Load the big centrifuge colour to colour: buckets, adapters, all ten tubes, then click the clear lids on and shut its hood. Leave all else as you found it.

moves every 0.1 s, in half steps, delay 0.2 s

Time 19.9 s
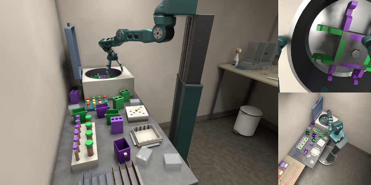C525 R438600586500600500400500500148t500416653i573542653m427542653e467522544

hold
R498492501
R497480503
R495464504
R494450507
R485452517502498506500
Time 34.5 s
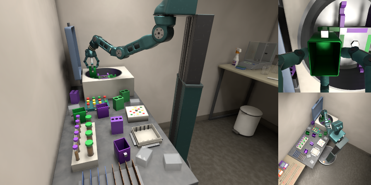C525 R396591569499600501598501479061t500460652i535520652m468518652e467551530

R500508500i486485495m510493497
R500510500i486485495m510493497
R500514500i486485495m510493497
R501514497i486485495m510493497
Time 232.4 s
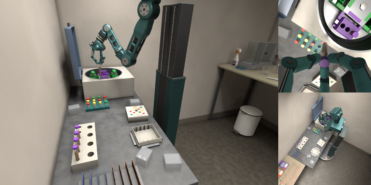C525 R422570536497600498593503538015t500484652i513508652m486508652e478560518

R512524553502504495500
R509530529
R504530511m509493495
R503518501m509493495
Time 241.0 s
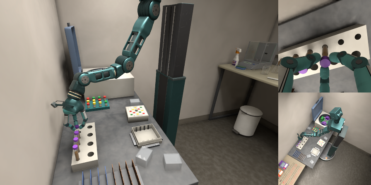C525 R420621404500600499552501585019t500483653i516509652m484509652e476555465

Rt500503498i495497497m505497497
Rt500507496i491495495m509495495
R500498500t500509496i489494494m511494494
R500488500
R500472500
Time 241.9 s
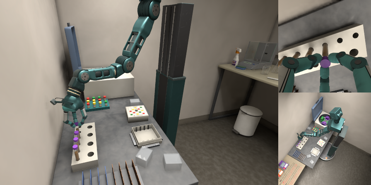C525 R420615404500600499552501585015t500485652i515508652m486508652e476555465

R499432546502506499500
R498440572502510499500
R501450601500514500500
R500456620500516500500
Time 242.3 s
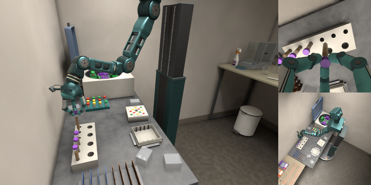C525 R420600408499600500554501584015t500485652i515508652m486508652e477557468

R500462631502518499500
R501464633502518499500
R502468635501518497500
R500470636501520497500
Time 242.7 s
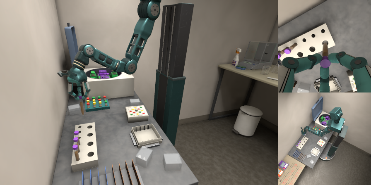C525 R420590432499600499563501578015t500485652i515508652m486508652e481562479

R498470636502520499500
R500470636502518499500
R500470636502518499500
R498470636502518499500
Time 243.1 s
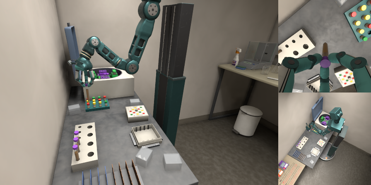C525 R420584459499600499573501569015t500485652i515508652m486508652e484565489

R498470636502518499500
R498470636502518499500
R498472636502520499500
R499474638502520499500
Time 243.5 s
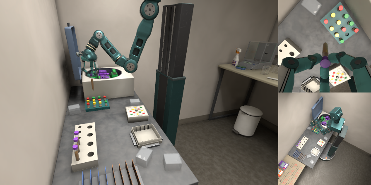C525 R420577487499600499581501559015t500485652i515508652m486508652e483565498

R499474638502518499500
R500476636501518502500
R499480634501518502500
R501484627501518502500
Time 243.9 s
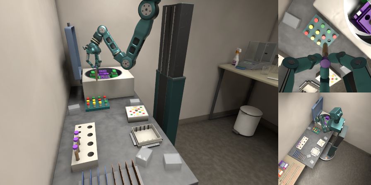C525 R419572516499600500588501547015t500485652i515508652m486508652e478562509

R503490611502514499500
R506500592501512497500
R505516567501508497500
R503528546502506499500
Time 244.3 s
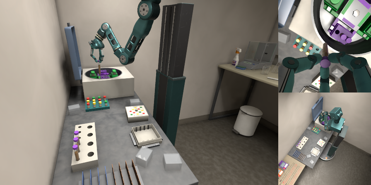C525 R419568542498600499593502536015t500485652i515508652m486508652e475558522

R502534523
R501530508
R501518502
hold
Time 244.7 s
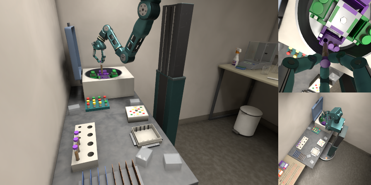C525 R420573553500600499595500532015t500485652i515508652m486508652e476557526

hold
hold
R499508498
R499516498498500501500
R500520500
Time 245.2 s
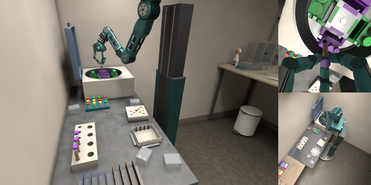C525 R420575553500600500595500532015t500485652i515508652m486508652e477558525

R500520500
R500524500
R500528500
R500532500
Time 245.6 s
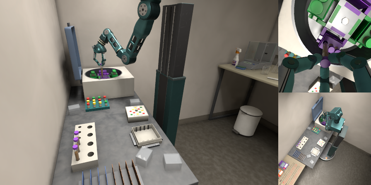C525 R420579553499600499595501532015t500485652i515508652m486508652e479559524

R500536500
R500542500
R500546500
R500546500
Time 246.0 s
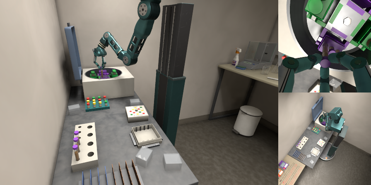C525 R420586553499600499595501532015t500485652i515508652m486508652e481560522

R500544500
R501538497
R499532498
R500522500
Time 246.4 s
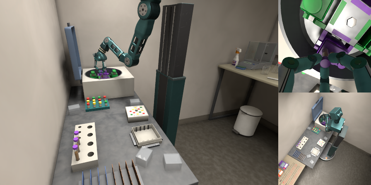C525 R420595553499600499595501532015t500485652i515508652m486508652e484562520

R500516500
hold
hold
hold
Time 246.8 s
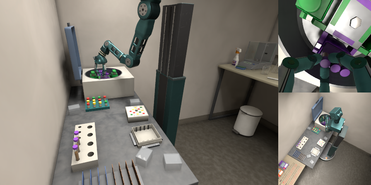C525 R420601553499600499595501532015t500485652i515508652m486508652e485563518

R500502500t500506497i492496496m508496496
Rt500502499i497499499m503499499
Rt500499500i501500500m499500500
Rt500499500i501501500
Rt500498500i501501500m499501500
Rt500498500i502501500m498501500
Rt500494500i504502500m496502500
Rm496502500
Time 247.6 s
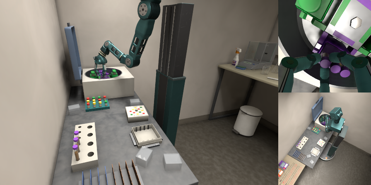C525 R420601553499600499595501532019t500483652i516509652m484509652e485563518

hold
hold
R500498500
R500486500
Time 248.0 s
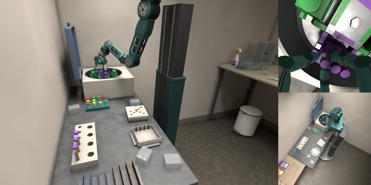C525 R420601553499600499595501532029t500477652i520511652m480511652e485563518

R500472500
R500454496
R500444489500498500500t500501500i499499500m501500500
R499446470500494500500t500503499i497498499m503498499
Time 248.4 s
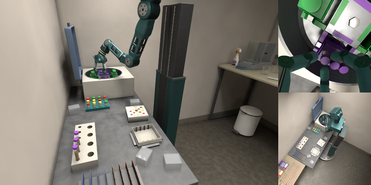C525 R420597553499600499595501532029t500477652i520512652m480511652e484562519

R500456446500492500500t500501500i499500500m501500500
R502472418499488498500t500502499i498499499m503498499
R501484394499484498500t500499501i501500501m499501501
R500496375500480500500
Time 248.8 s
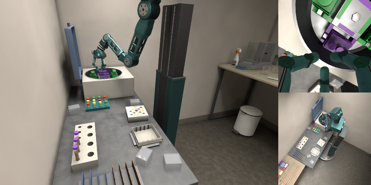C525 R420587545499600500593501536026t500479652i518511652m482511652e483562518

R501504366500480500500
R501510362500478500500
R503512361500478500500
R503512361498478501500
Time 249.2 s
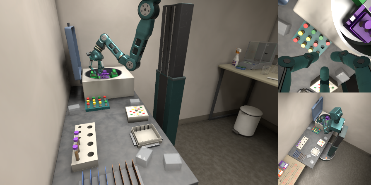C525 R420586519499600500588500548027t500478653i519511653m481511652e486565508

R502512364497480499500
R501514362498478501500
R502514364498478501500
R501514362498478501500
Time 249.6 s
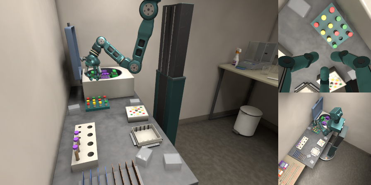C525 R421589491500600500579500561027t500478653i519511653m481511653e490567500

R501512362498478501500
R501514362498478501500
R500514363498480501500
R499514361498478501500
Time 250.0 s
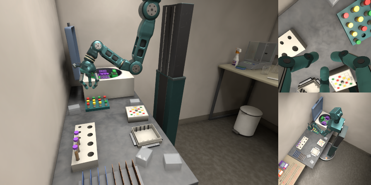C525 R422592462499600500568500573027t500478653i519511653m481511653e490566493

R500514363498478501500
R500516363498478501500
R500518363497480499500
R500520364497478499500
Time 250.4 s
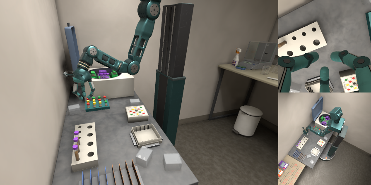C525 R423595433499600500556500583027t500478653i519511653m481511653e484564483

R500524369500480500500
R499530382498482501500
R498538402498484501500
R498548434498488501500
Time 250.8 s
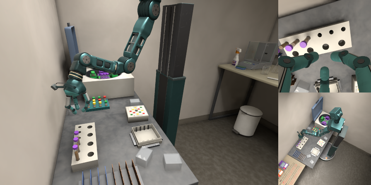C525 R424600406500600501543499590027t500478653i519511653m481511653e478557468

R497554460
R498548484498498501500
R496534495
R498520501
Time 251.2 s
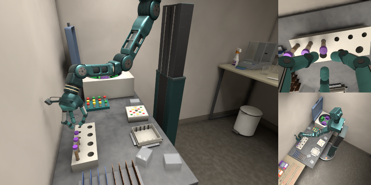C525 R424610393500600501537499593027t500478653i519511653m481511653e474551458

hold
hold
hold
R498506501
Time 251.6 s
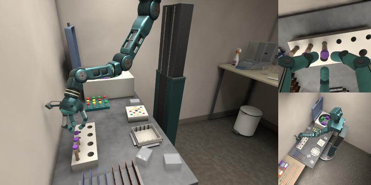C525 R424613392500600500536500593027t500478653i519511653m481511653e474550458

R500516500
R500526500
R500530500498500501500
R500526500
R500520500t500503500i497498500m503499500
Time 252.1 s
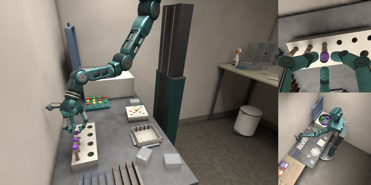C525 R424616392500600500536500593027t500478653i519511653m481511653e474550458

R500510500t500505500i495497500m504497500
Rt500505500m505497500
Rt500505500i495497500m505497500
Rt500505500i495497500m505497500
